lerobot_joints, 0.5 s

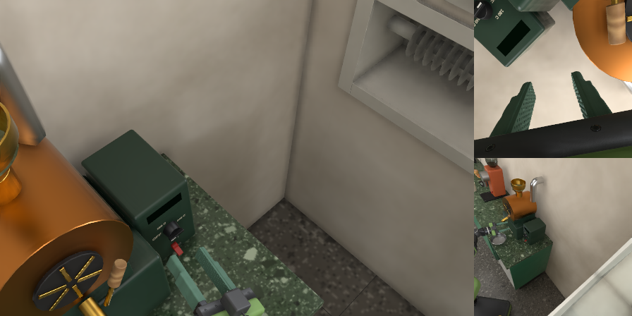R joints -95 8 -88 -59 -62, 206 676 1203, 81 59 -3, -50 71 49, 50. Torso joints 711. Camera -141 583 1960, 60 2 -80, 2 -100 0
{"j1.pos": -95.5, "j2.pos": 7.7, "j3.pos": -87.9, "j4.pos": -59.4, "j5.pos": -61.6, "grip.pos": 45, "t1.pos": 711.0}

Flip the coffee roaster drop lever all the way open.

{"j1.pos": -95.6, "j2.pos": 7.4, "j3.pos": -87.9, "j4.pos": -60.5, "j5.pos": -61.6, "grip.pos": 45, "t1.pos": 711.0}
